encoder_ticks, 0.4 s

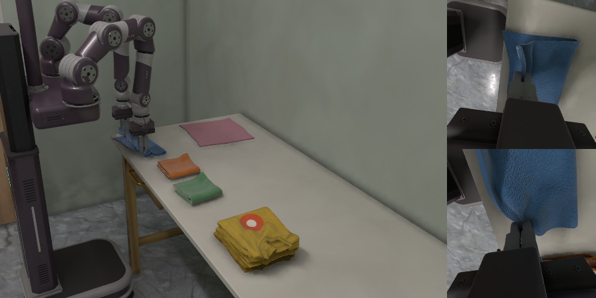R joints -20 50 24 117 0 -11 -70, 312 -96 818, 0 0 -100, 100 0 0, 7. L joints -25 27 58 97 -3 -1 118, 296 78 830, 0 0 -100, 100 0 0, 3. Torso joints 780. Base. Camera -297 -1791 1648, 46 78 -42, 87 -50 3
1816,2618,2324,3376,2051,1918,1251,7,1762,2351,2706,3153,2010,2032,3395,3,780,0,0,2048

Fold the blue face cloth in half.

1832,2571,2293,3385,2057,1988,1230,8,1784,2327,2640,3180,2065,2096,3317,1,780,0,0,2048
